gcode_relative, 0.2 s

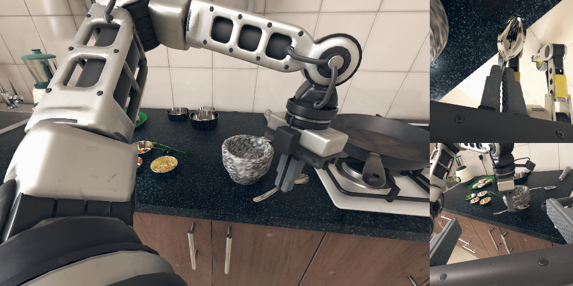R 327 -87 249, 10 99 -10, 99 -11 -7, 110. L 355 189 97, -10 2 -99, -17 -99 0, 5. Camera 96 71 335, 53 67 -51, 79 -62 0

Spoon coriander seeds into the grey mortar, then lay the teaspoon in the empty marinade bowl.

T2 G91 G1 X-10.1 Y-3.3 Z12.1 A-0.6 B1.7 C13.7 S0.0
